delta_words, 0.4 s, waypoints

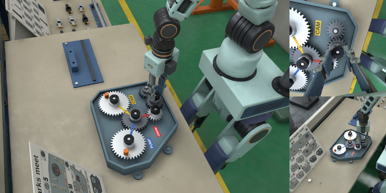R 90 726 652, 0 100 1, 71 0 70, 31. Base. Camera 828, 5 75 65, 100 -7 0

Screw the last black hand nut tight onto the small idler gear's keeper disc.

R tipaway 0 open 15
